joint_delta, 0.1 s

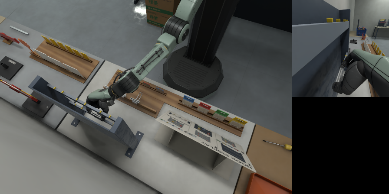R joints 6 49 51 -37 -62 100, 910 -182 202, 60 2 -80, 6 -100 2, 34, tips 20 20 149, 20 91 150, 8 54 75, -14 51 67. Torso joints 608. Base. Camera 972 217 997, -30 -28 -91, -53 85 -8

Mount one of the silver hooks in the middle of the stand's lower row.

R500500501501500500492t500502500i500498500m500499501r500499501 B500500500
